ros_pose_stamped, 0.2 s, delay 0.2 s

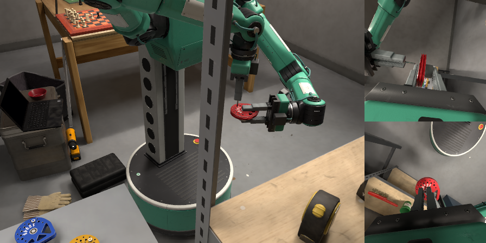R 467 -165 183, 1 0 -100, -57 82 -1, 8. L 486 -145 116, -61 -79 -1, 1 0 -100, 32. Camera 980 -821 666, -62 53 -58, 65 76 0
right_pose: {position: {x: 0.4666, y: -0.1647, z: 0.1828}, orientation: {x: -0.296, y: 0.955, z: -0.003, w: 0.002}}
right_gripper: {position: 0.0077}
left_pose: {position: {x: 0.4863, y: -0.1446, z: 0.1161}, orientation: {x: -0.228, y: -0.671, z: 0.669, w: 0.224}}
left_gripper: {position: 0.0317}

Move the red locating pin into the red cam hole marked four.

right_pose: {position: {x: 0.4746, y: -0.1758, z: 0.1770}, orientation: {x: -0.296, y: 0.955, z: -0.005, w: 0.004}}
right_gripper: {position: 0.0000}
left_pose: {position: {x: 0.4862, y: -0.1450, z: 0.1164}, orientation: {x: -0.228, y: -0.670, z: 0.669, w: 0.226}}
left_gripper: {position: 0.0000}
